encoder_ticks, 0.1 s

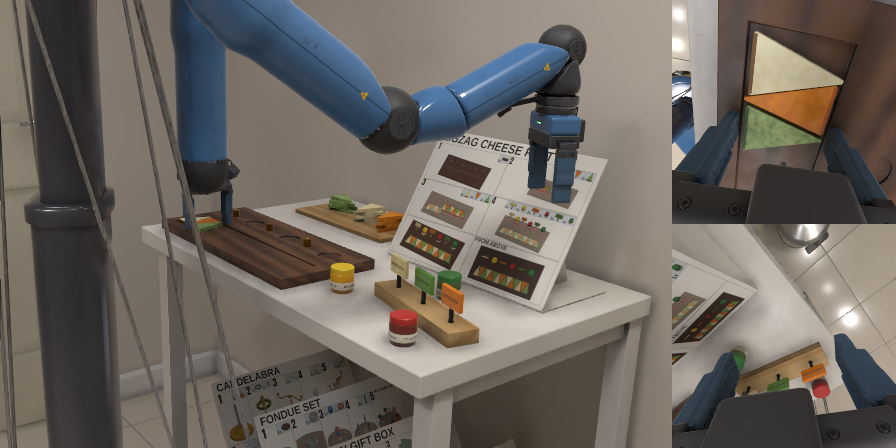R joints -16 47 69 0 -115 16, 648 -50 241, 0 0 -100, 0 -100 0, 94. L joints 90 -6 109 0 -103 29, 78 536 34, 0 1 -100, 87 49 0, 85. Torso joints 782. Base. Camera 131 -1271 520, 13 96 -26, 99 -13 2
1863,2577,2829,2048,738,2233,94,3074,1984,3286,2046,878,2382,85,782,0,0,2048

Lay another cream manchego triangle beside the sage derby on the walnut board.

1863,2577,2830,2048,738,2233,94,3069,1986,3295,2046,866,2387,85,782,0,0,2048
